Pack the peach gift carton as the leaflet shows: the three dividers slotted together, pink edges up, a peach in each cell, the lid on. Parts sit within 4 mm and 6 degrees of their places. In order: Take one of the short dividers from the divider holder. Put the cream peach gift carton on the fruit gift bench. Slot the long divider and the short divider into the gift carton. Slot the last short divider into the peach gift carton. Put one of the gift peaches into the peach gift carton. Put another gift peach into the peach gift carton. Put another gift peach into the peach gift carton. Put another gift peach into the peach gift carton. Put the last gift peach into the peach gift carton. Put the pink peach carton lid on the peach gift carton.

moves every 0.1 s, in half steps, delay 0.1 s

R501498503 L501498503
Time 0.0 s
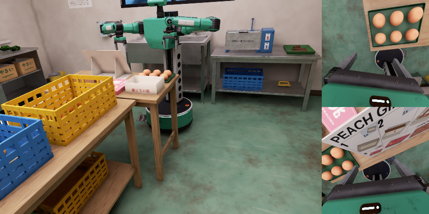C525 R406602771500600500419500559110e358557850 L517596740500600500420500560110e609555745

R499496502 L501496503
R498488504e501492498 L498488504e496488498
R498478504e500482500 L498478504e495478497
R500470504e501472498 L498468504e497470496
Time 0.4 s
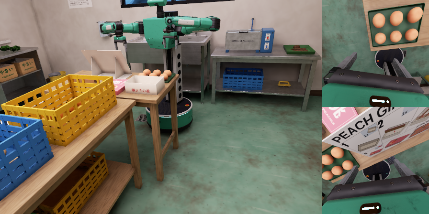C525 R406599771500600500419500559110e358555851 L517594740500600500420500560110e609552745

R501462503e501466498 L501460503e497464496
R501452503e501458498 L501452503e497456496
R499446502e501452498 L501446503e496452498
R498450504e501456498 L498450504e496454498
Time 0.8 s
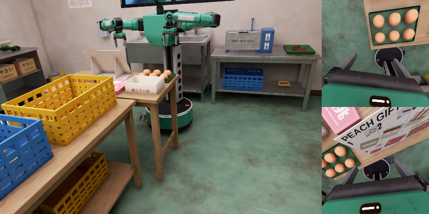C525 R406590771500600500419500559110e358546850 L517584739500600500420500560110e609544745

R500460504e501464498 L498460504e495462497
R500464504e501470498 L499464502e497466496
R499462502e501466498 L501460503e497462496
R499458502e501460498 L500456504e496456498
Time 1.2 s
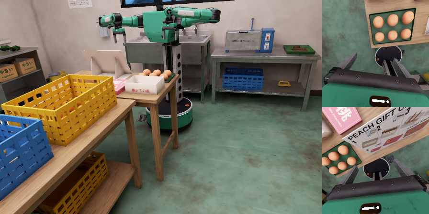C525 R406581771500600500419500559110e358538850 L517576739500600500420500560110e609536745

R500462504e501464498 L500462504e496460498
R500464504e501466498 L500464504e497464496
R498458504e501462498 L499458502e497460496
R499454502e501458498 L499454502e496456498
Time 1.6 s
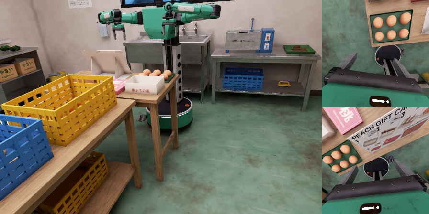C525 R406573771500600500419500559110e358530850 L517567739500600500420500560110e609527745

R501460503e501464498 L500460504e496460498
R500464504e501466498 L500462504e497464496
R500460504e501462498 L498458504e497458496
R498456504e501460498 L499456502e496456498
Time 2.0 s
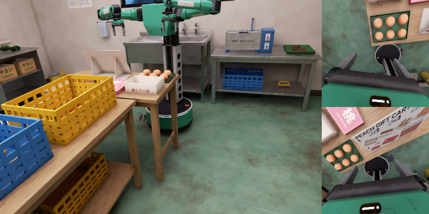C525 R406564771500600500419500559110e358521850 L517559740500600500420500560110e609519745

R498462504e501464498 L500462504e496462498
R501466503e501468498 L500464504e497466496
R501460503e502464496 L499460502e496462496
R501456503e501460498 L499458502e497458496
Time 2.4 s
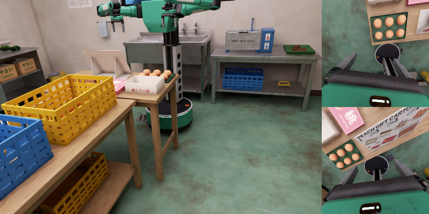C525 R406556771500600500419500559110e358513850 L517551739500600500420500560110e609511745

R498456504e501458498 L500456504e496454498
R498458504e501460498 L500456504e496456498
R500460504e501462498 L500458504e496460498
R500462504e501466498 L500462504e497464496
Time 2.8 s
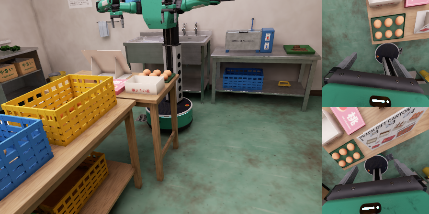C525 R406548771500600500419500559110e358504850 L517542740500600500420500560110e609502746

R500464504e501466498 L498464504e497460496
R498470504e501468498 L499470502e497460496
R498480504e501478498 L500478504e495470497
L500488504
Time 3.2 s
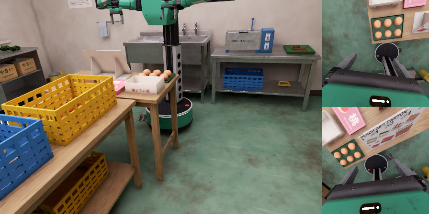C525 R406541771500600500419500559110e358497851 L517536739501600500420500560110e609494745

R501496503
hold
hold
hold
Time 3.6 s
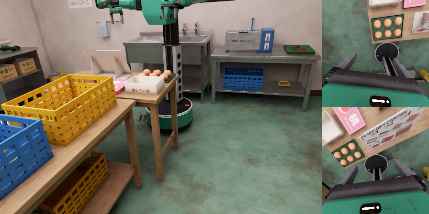C525 R406541770500600500419500559110e358497850 L517536739500600500420500560110e609494746

hold
B503498500
B509493499
B517487499
B524481498
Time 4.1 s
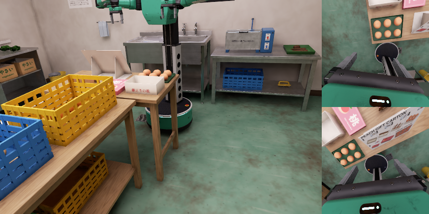C525 R404541770500600500419500559110e354497849 L515536739500600500420500560110e604494744

B532475497
B538470496
B544466496
B548462496
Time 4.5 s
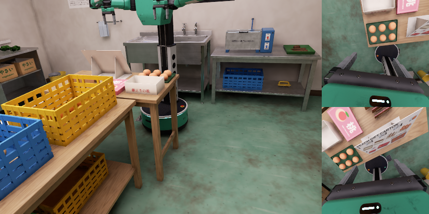C525 R384541766500600500420500560110e334497846 L495536734500600500421500561110e583494737

B551459496
B553458496
B554458495
B553458495
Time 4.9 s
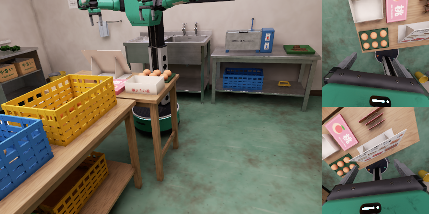C525 R356541760500600500421500561110e306497842 L466536726500600500422500562110e554494728

B553457499
B549460497
B544464494
B538469495
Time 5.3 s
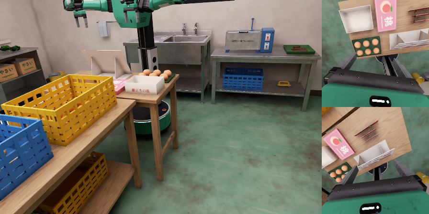C525 R327541755500600500421500562110e277497841 L437535720501600500422501563110e526493722

B532475496
B526482498
B519488498
B511493499
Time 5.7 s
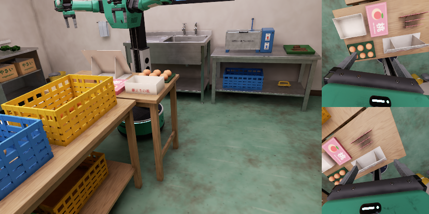C525 R310541751500600500422500562110e264497837 L420536715501600500423500564110e511494718

hold
hold
hold
hold
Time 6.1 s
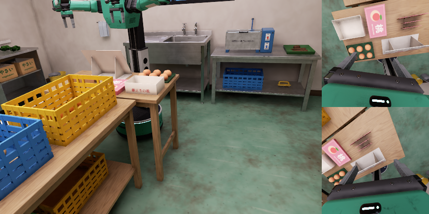C525 R309540752500600500422500563110e262497838 L418535716500600500423500564110e510493717

hold
hold
hold
hold
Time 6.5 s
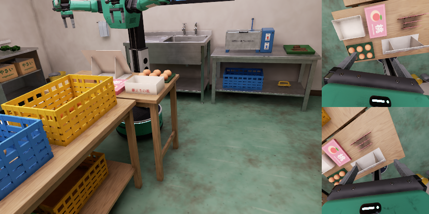C525 R308541751500600500422500563110e262497838 L418536715501600500423500564110e509493717

R502500505
hold
R498506504500506500460 L498508504500502500460
R497514501499516502460 L494522504500508500460
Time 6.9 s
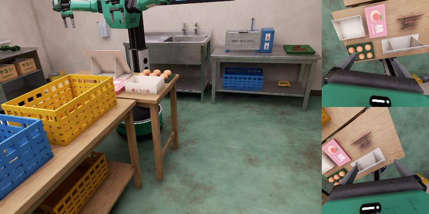C525 R309541752500600500422500563110e262497838 L418536715500600500423500564110e509493717

R497526496497530501460 L487540503500516500460
R497538492496548503460 L479562503500524500460
R496546489497560505460 L475578501498530499460
R495550488497564505479 L473586500498534499500
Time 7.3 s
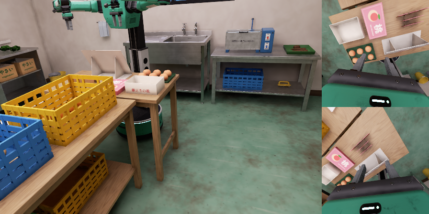C525 R308547750498600499443500582038e263500836 L415546715501600500433500574036e506495715

R495552488497566505500 L472588502500536500500
R494554490497568505500 L470588501499536502500e468514479
R495552488497568505500 L472588502499536502500
R495552488497568505500 L472588502499536502500
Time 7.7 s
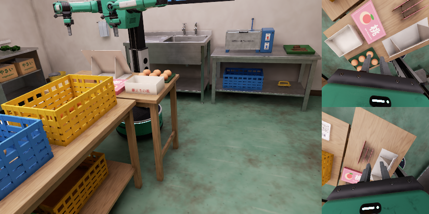C525 R307558746494600500489500599028e264504832 L409565714501600500455501589027e500498710

R496552491499568506500 L473590500500534500500
R496552491501568507500 L473590500500534500500
R496552491502568505500 L472590502499536502500e455524478
R496552491502566505500 L472588502499536502500e453526479
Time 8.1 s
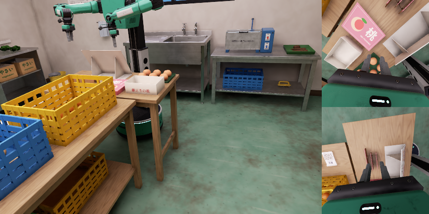C525 R306570743490599505539500592028e267509827 L404585713501600500480500598027e490503705

R497552492502566505500e537530445 L473588500499536502500e449528477
R498552490502568505500e538530445 L473588500500534500500e447534480
R498552490503568504500 L473588500500534500500e446536482
R499554493504568502500 L472588502500534500500
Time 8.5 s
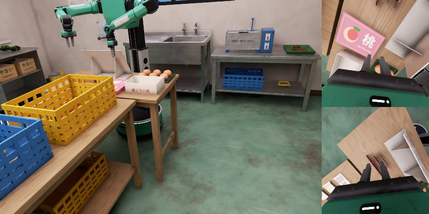C525 R305581740491599512579500561028e271515822 L398604712501600500506500600027e479509701

R497552492504568502500 L475580501497532501500
R498550490503566504500 L479568503497528501500
R500550491505566503500 L485552504500522500500
R501552489505568503500 L491534504500514500500
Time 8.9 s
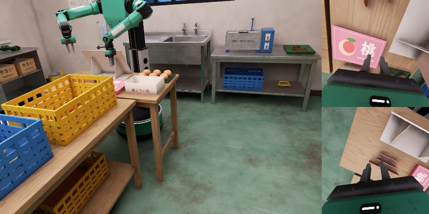C525 R305592737497598518599500515028e274523818 L393620712500600500529500596027e470516699

R501552489504568500500 L496520504500508500500
R501552489503568499500
R501552489503566499500 L498502504
R501552489504566500500
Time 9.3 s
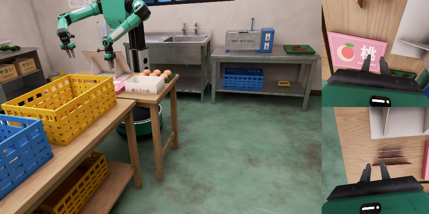C525 R305603734508597521594500465028e278531816 L392624712500600500534500594027e468517699

R502552487504568497500 L500500504
R502552487504568497500
R499552488502566496500
R500552487502566496500
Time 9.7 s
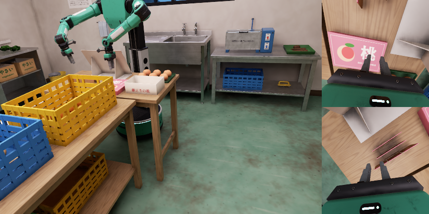C525 R305614730520596518565500424028e281539815 L392624712500600500534500594027e468517699

R500552487502568496500
R501552485502568496500
R499552484499566497500
R499550484497566496500
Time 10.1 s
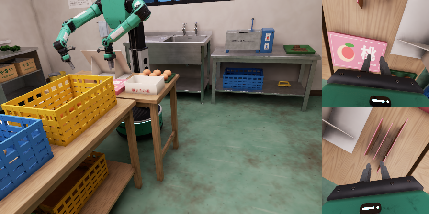C525 R305625726530595507519501402028e284546817 L392624712500600500534500594027e468517699

R498546486497562496500
R497540487499554497500
R498532490499542497500
R500520496499528497500
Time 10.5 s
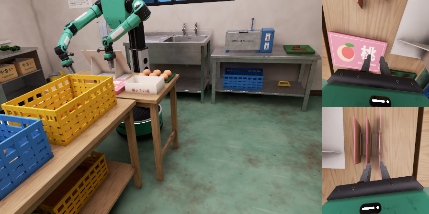C525 R305635722532594493477501403028e285552819 L392624712500600500534500594027e468517699

R500512500498516499500
hold
hold
R500498504500500500500
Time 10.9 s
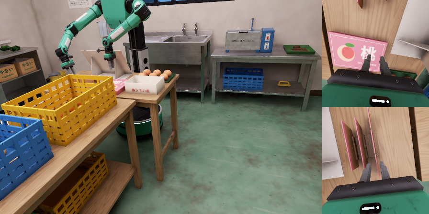C525 R305637721532594489467500406028e285553819 L392624712500600500534500594027e468517699

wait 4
R499500506
R501500507 L498502508
R500500509
hold
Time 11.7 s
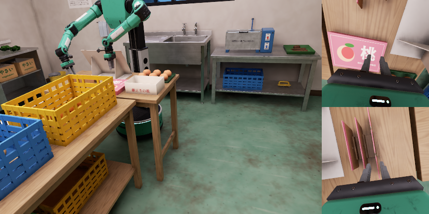C525 R305637721532594489467500406028e285553820 L392624712500600500534500594027e468517699

L501500507
hold
hold
R500510500
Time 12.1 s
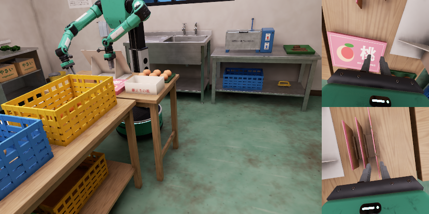C525 R305637721532594489467500406028e285553820 L392624712500600500534500594027e468517699

R500524496
R502538496
R501546503
R501544507
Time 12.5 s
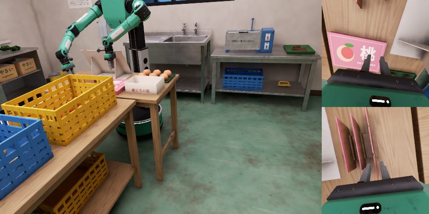C525 R305644720533594489467501406028e290556816 L392624712500600500534500594027e468517699

R501532507
R502518505
hold
R499498506
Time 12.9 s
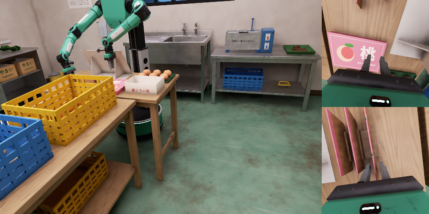C525 R305649720533594489467501406028e294558815 L392624712500600500534500594027e468517699

R501496507497500501473
hold
hold
hold
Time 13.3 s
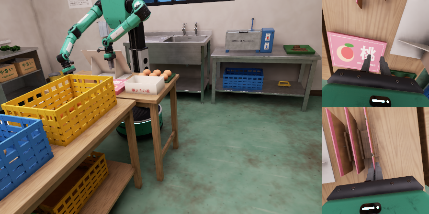C525 R305649720532594488467500406002e293558816 L392624712500600500534500594027e468517699

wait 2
R499482506 L483504512
R500462504 L462508519
R500436504 L435512528e429518494
R497420505 L415516536e411522495
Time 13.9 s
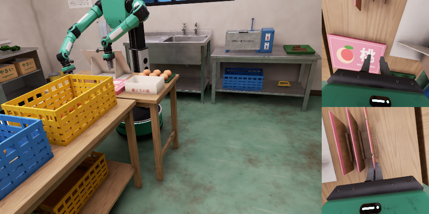C525 R305644720532594488467499406002e288555818 L386625714500600500534500594027e459519698

R487410509500504500500 L402516540e399528501
R473418518500508500500 L399518541e403532507
R447444534501514498500 L399518541e403536514
R422476548501518498500 L400518544e405534520
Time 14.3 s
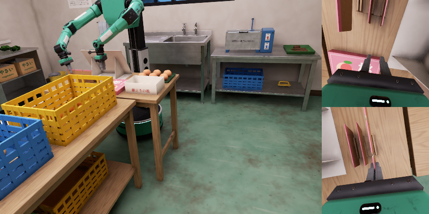C525 R300626722531594486463499407002e278547825 L366629722501600500534500594027e437524700

R411494556501522498500 L400518544e407534525
R411498556500522500500 L399518541499500502500e413538530
R412498555500522500500 L399518541e415536536
R418496553500520500500 L404518539e418534539
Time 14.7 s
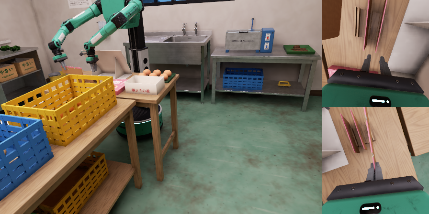C525 R282624733529594482448500414002e270545838 L344633731500600500534500594027e416530707

R428496546500518500500 L416514534
R441498538500514500500 L431512530
R461498525500510500500 L453508523
R476500517500506500500 L472506515
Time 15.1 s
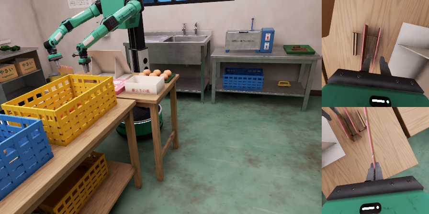C525 R267624741527594479438500421002e266544847 L327636737500600500534500594027e403535714

R490500511 L487502507
hold
R500500504
hold
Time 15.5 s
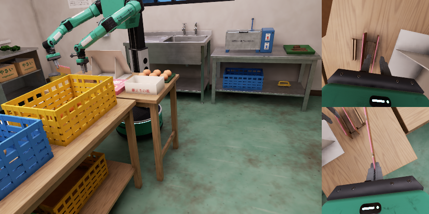C525 R265623743527594478437500422002e266544847 L324636738500600500534500594027e402535715

hold
L496516503
L495532502500502500500
L498546504
L500550504e492536521
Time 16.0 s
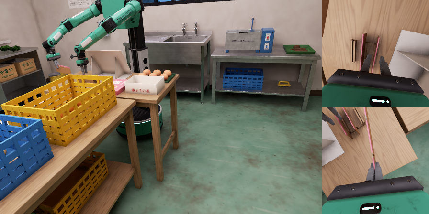C525 R265623743527594478437500422002e266544847 L323640738500600500534500594027e401539717

L500542504
L498526504
L501514503
hold
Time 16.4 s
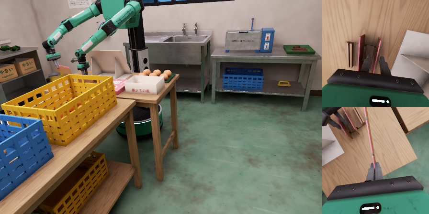C525 R265623743527594478437500422002e266544847 L323648738500600500534500594027e399543720

hold
L500500504500500500473
hold
hold
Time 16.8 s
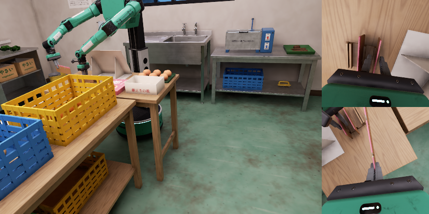C525 R265623743527594478437500422002e266544847 L323648738500600500534500594004e399543720

hold
hold
hold
L500482504
L500462504
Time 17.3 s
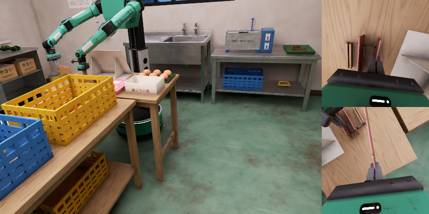C525 R265623743527594478437500422002e266544847 L323648738500600500534500594002e400542719

L501438503
L501422503
L500420504e508458479
L500432504
